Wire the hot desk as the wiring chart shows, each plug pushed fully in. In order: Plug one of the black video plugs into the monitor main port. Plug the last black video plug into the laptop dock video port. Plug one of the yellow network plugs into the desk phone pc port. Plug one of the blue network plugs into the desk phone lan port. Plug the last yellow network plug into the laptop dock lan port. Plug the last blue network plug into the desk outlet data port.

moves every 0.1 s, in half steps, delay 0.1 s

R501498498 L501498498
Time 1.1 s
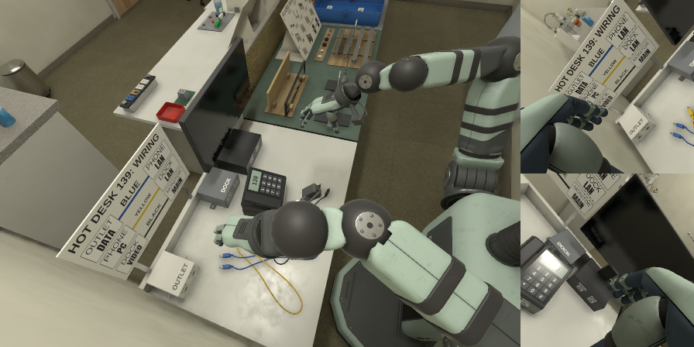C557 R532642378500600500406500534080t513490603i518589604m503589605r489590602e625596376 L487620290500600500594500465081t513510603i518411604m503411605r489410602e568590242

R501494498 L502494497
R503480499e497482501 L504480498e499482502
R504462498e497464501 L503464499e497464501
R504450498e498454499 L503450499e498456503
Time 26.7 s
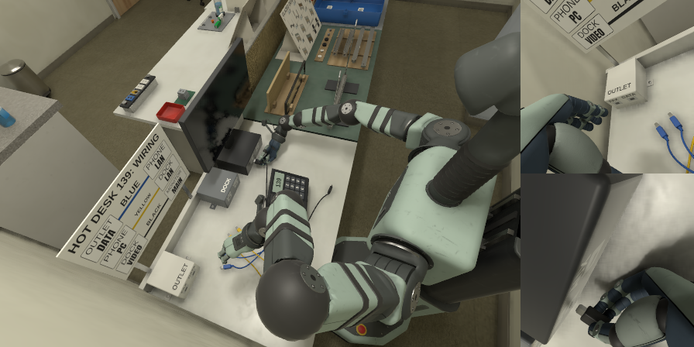C557 R479728412434495425502600492005t509530604i518547602m503548604r492528556e569667416 L471681304499600507596499529081t513511603i518411604m503411606r489410602e506591261

R492502504502500501500t507522491
R492500504502500501500t508522491
Re471524454
Rm501491495
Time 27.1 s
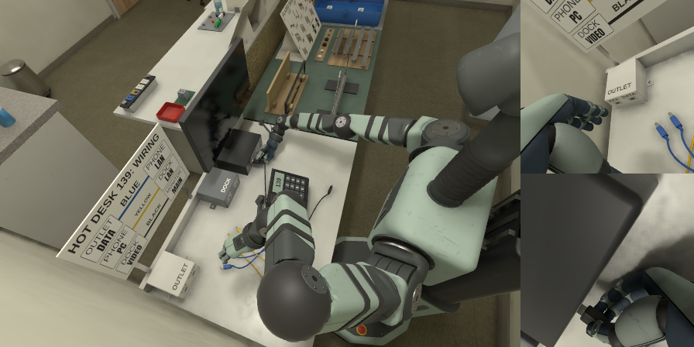C557 R478728412435495424502600491005t511529605i518547602m503547604r492528556e563674407 L472681304499600507596499529081t513511603i518411604m503411606r489410602e506591261

R500498500
R500498500
hold
hold
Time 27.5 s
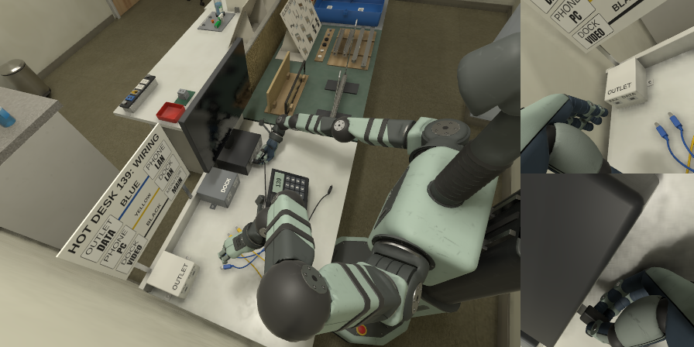C557 R478728412435494424502600491005t512529605i518547602m504547604r492528556e561675404 L472681304499600507596499529081t513511603i518411604m503411606r489410602e505591261

hold
R506500502e520478538
R516500498502504501500e541456568
R517500497500504500500e536468551
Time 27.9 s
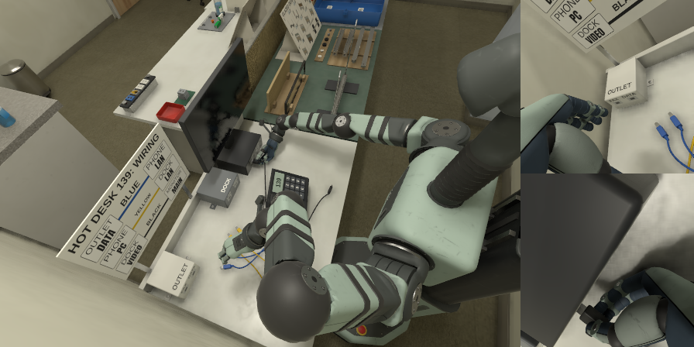C557 R478728412435494424501600491005t512529605i518547602m504547604r492528556e563673407 L471681304499600507596499529081t513511603i518411604m503411606r489410602e506591261

hold
hold
hold
hold
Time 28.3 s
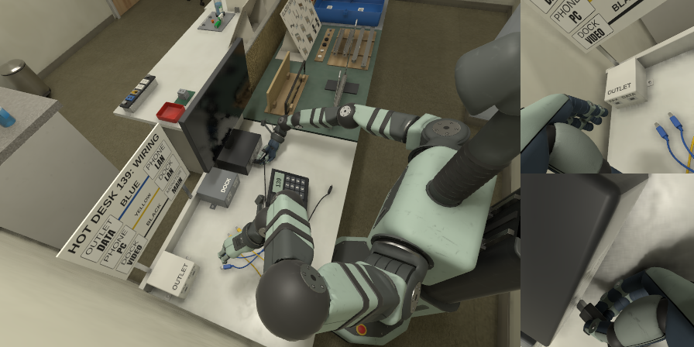C557 R479728412434494425501600491005t515528605i518547602m505546604r492528556e567669414 L471681304499600507596499529081t513511603i518411604m503411606r489410602e506591261

R504498501
L503502499e493510500
L501508498e493514500
Re504500508 L501514498e496518502
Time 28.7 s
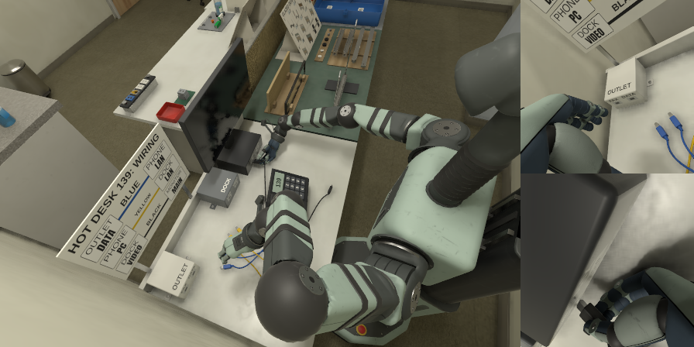C557 R479728412434494425501600491005t515528605i518547602m504546604r492528556e567669414 L471682304499600507596499529081t513511603i518411604m503411606r489410602e505592260

Re507502512 L502518501e498522503
Re508504513 L502522501e499526502
R503496499e509504516 L503528499e499530502
Re509506516 L503532499e499536502
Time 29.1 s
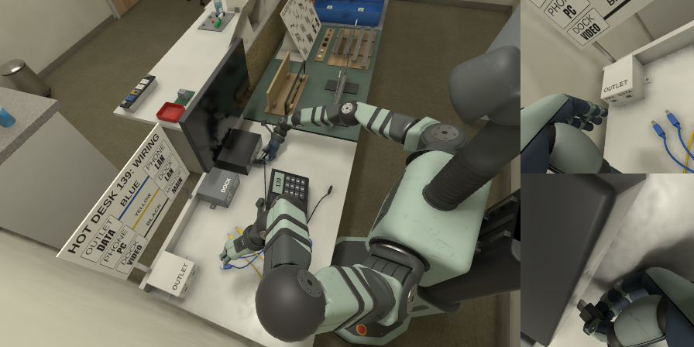C557 R479728412434494425501600491005t515528605i518547602m504546604r492528556e569669417 L471686304499600507596499529081t513511603i518411604m503411606r489410602e505596260

Re509508516 L503536499e499538502
Rt502523490m500492495e508510513 L501538498e499540502
Rt501524490m500491495e509512511 L501540498e498542503
Rt500524490m499490495e508514510 L501542498e496544502
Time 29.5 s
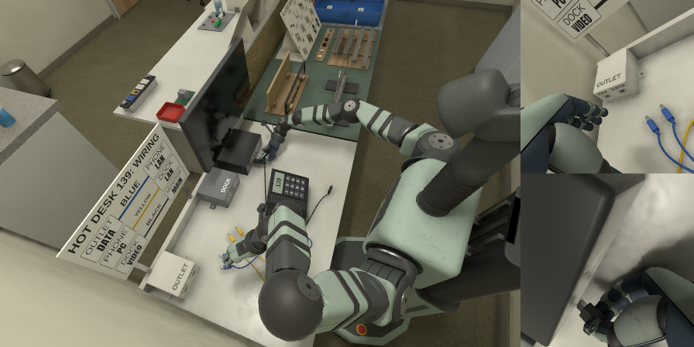C557 R479728412434495425501600491005t515529605i518547602m505546604r492528556e572670421 L471694304499600507596499529081t513511603i518411604m503411606r489410602e505604260

Rt499524490m499490495e508514510 L503542499e496544502
Rm500489495e507514507 L503542499e498544503
R504498498t500524490e507516507 L503540499e499544502
Re507516504 L501536498e499540502
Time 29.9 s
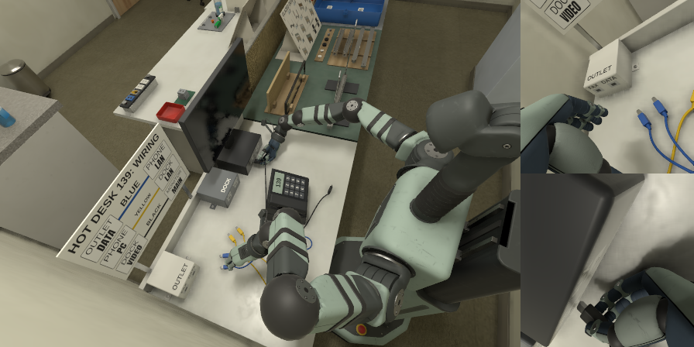C557 R479728412434495425501600492005t512529605i517547602m503546604r492528556e574672423 L471704304499600507596499529081t513511603i518411604m503411606r489410602e505613261

Re503516502 L501534498e499538502
Re502516501 L501530498e498534503
R501500498e500516500 L503526499e498530503
Re500512500 L503522499e498524503
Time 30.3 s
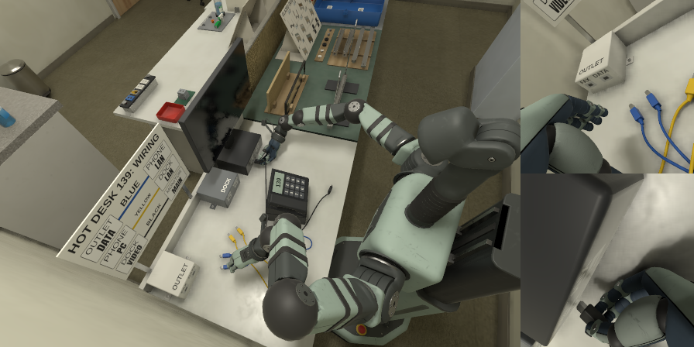C557 R479728412434495425501600491005t512529605i517547602m503546604r492528556e576675425 L471711304499600507596499529081t513511603i518411604m503411606r489410602e505621260

Re500510500 L501518498e498520503
L501512498e498514503
hold
hold
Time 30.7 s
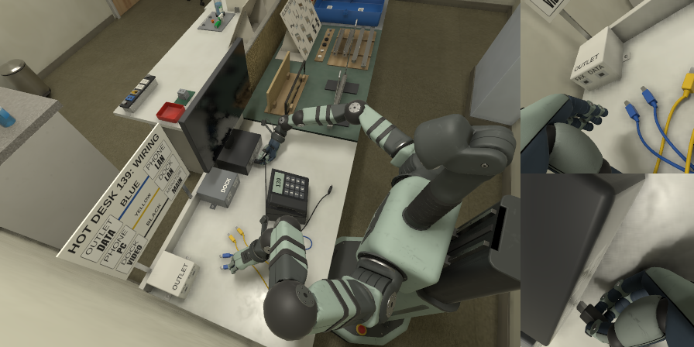C557 R479728412434495425501600492005t512529605i517547602m503546604r492528556e577676425 L471715304499600507596499529081t513511603i518411604m503411606r489410602e505625260

R503500499504498508500
R504502498507496514500
R504502498509496516500
R503500499508498513500t503524490
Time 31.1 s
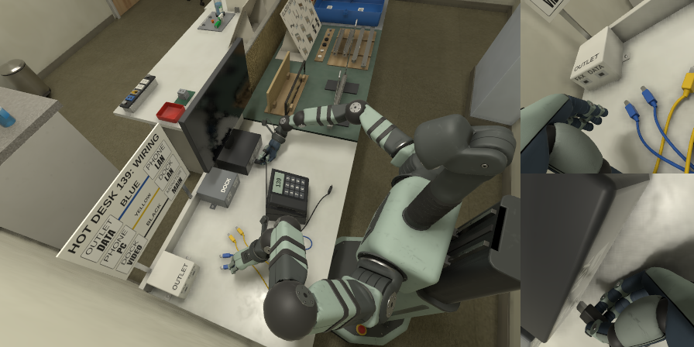C557 R480728412436493424495600495005t512529605i517547602m503546604r492528556e578677426 L471715304499600507596499529081t513511603i518411604m503411606r489410602e505625260

R503502499506498509500
R501502498502500504500
Rt501524490
Rt500524490
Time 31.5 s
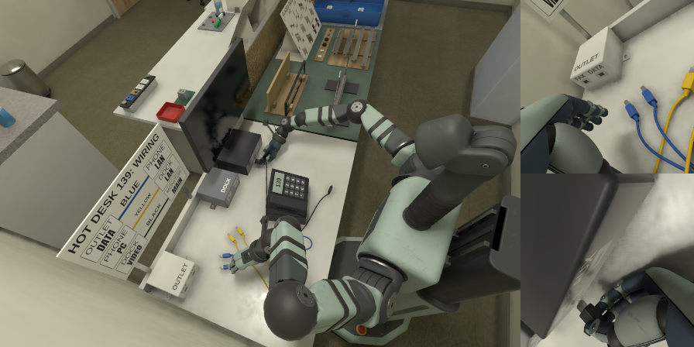C557 R480728412437492423490599498005t514528605i517547602m503545604r492528556e579677426 L471715304499600507596499529081t513511603i518411604m503411606r489410602e505625260

R500500500502500501500t499524490
R497500501507500504500
R496500502513500509500
R494500501510500507500
